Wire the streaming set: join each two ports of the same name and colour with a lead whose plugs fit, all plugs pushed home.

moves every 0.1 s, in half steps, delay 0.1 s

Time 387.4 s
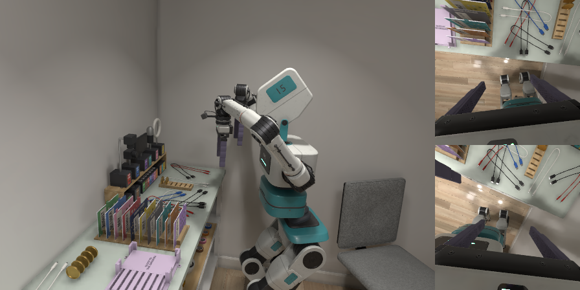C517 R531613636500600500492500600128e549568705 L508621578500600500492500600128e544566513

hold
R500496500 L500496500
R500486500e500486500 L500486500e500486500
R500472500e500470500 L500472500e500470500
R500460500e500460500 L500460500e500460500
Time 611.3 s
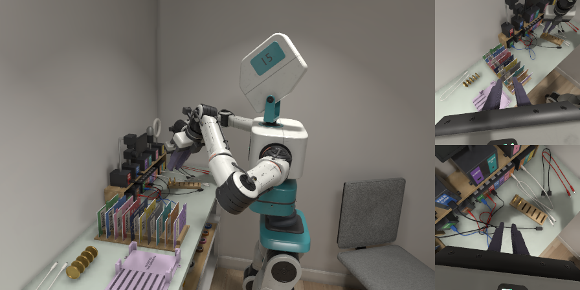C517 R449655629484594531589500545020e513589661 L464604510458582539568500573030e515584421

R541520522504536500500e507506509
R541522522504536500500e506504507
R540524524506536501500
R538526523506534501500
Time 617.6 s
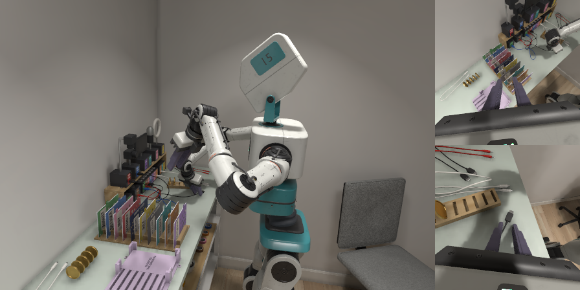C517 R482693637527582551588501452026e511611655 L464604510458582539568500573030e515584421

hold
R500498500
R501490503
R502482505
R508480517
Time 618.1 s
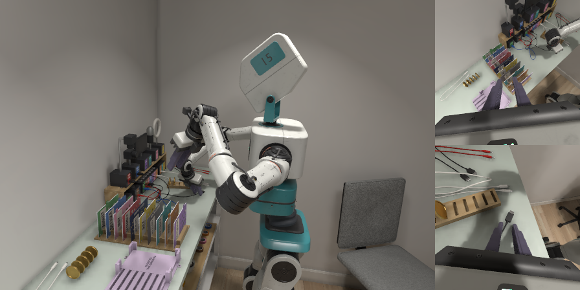C517 R482691637527582550588501452026e512610656 L464604510458582539568500573030e515584421

R513484525
R515490526
R512492518
R507496509
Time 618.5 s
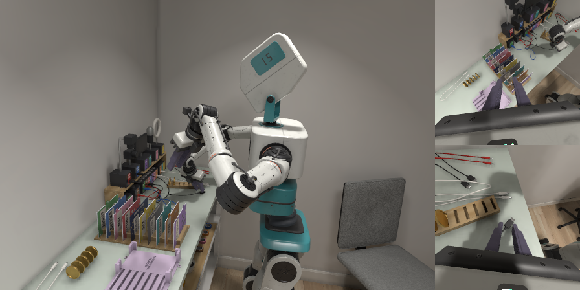C517 R484688642527582550588501452026e515608660 L464604510458582539568500573030e515584421

hold
R499500502501500498500
hold
R500500500
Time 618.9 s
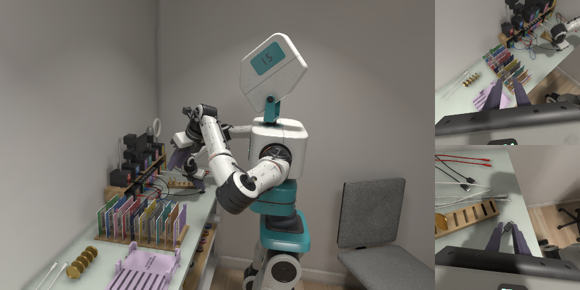C517 R485688643527582551588500452026e515608661 L464604510458582539568500573030e515584421

R501500498500500500506
R503500499500502500500
R504502502500504500510
R506502502500508500500
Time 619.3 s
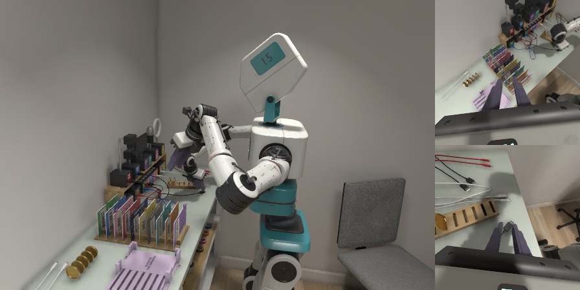C517 R485688643528582550587500451026e515608661 L464604510458582539568500573030e515584421

R507500503500510500500
R507500503500508500500
R506500502498506499500
hold
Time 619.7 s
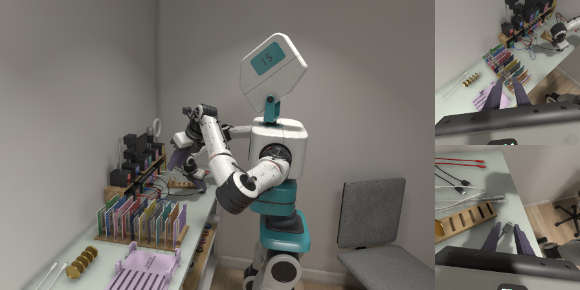C517 R487688644531582548584500446036e516609661 L464604510458582539568500573030e515584421

hold
hold
R498502499e496494498
R498506499502498501500
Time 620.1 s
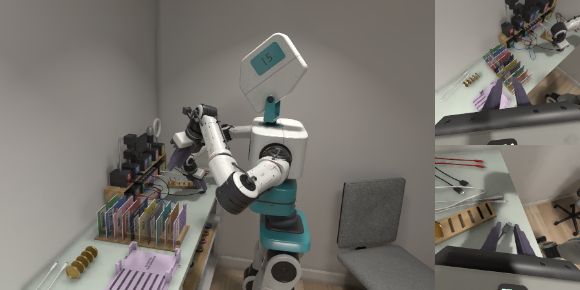C517 R487688644531582548584499446036e516608662 L464604510458582539568500573030e515584421

R498510499
R498512499500498500500
R498510499500498500500
R500508500
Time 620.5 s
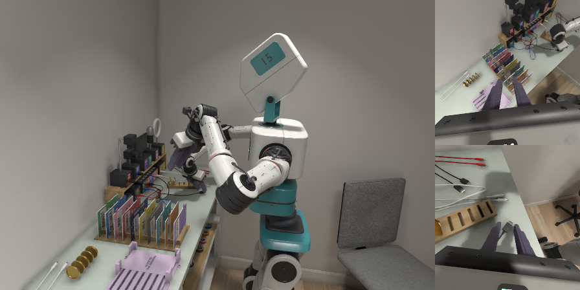C517 R486690644531582549585500447036e516609661 L464604510458582539568500573030e515584421

R500506500
R500506500
R500506500
R500508500
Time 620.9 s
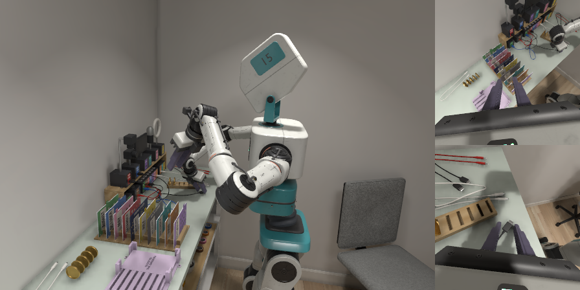C517 R486692644530582549585500447036e515609660 L464604510458582539568500573030e515584421

R500508500
R500506500
R500506500
R500508500
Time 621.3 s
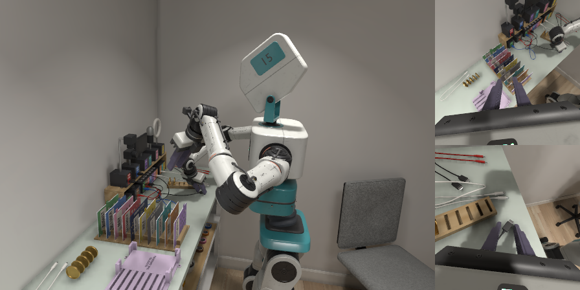C517 R486693644530582549585500447036e515610660 L464604510458582539568500573030e515584421

R500500500
hold
hold
hold
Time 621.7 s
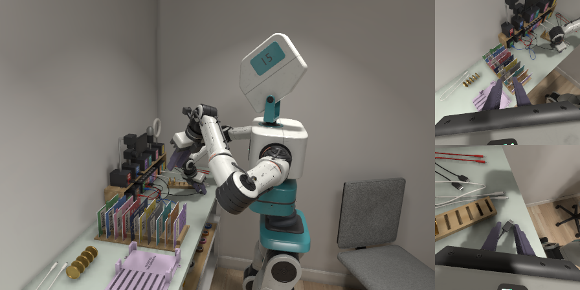C517 R486693644530582549585500447036e515610660 L464604510458582539568500573030e515584421

hold
hold
R500500500500500500464
hold
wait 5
